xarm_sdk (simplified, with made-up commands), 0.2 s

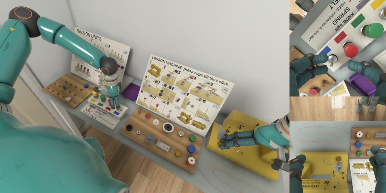R 355 -467 245, 0 0 -100, 0 100 0, 126, tips 0 -75 146, 12 74 147, -12 74 147. L 432 90 74, 0 1 -100, 76 66 0, 34, tips 0 27 130, 12 -25 131, -12 -25 131. Base. Camera 78 -225 656, 61 25 -75, 44 -90 6
right.set_servo_cartesian([355.3, -466.7, 244.7, -179.9, 0.0, 180.0])
right.set_gripper_position(850)
right.move_thumb(0.0, -74.9, 145.6)
right.move_index(11.5, 73.6, 146.7)
right.move_middle(-11.5, 73.6, 146.7)
left.set_servo_cartesian([431.8, 90.2, 74.2, 179.9, -0.4, 130.9])
left.set_gripper_position(232)
left.move_thumb(0.0, 26.6, 130.0)
left.move_index(11.5, -24.8, 130.7)
left.move_middle(-11.5, -25.2, 130.7)
base.move(0.0, 0.0, 0.0)

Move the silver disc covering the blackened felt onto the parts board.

right.set_servo_cartesian([355.3, -466.5, 244.9, -180.0, 0.0, 179.9])
left.set_servo_cartesian([433.3, 68.3, 63.4, 179.8, 0.1, 131.3])
left.set_gripper_position(230)
left.move_thumb(0.0, 26.4, 130.0)
left.move_index(11.5, -24.7, 130.6)
left.move_middle(-11.5, -25.3, 130.6)
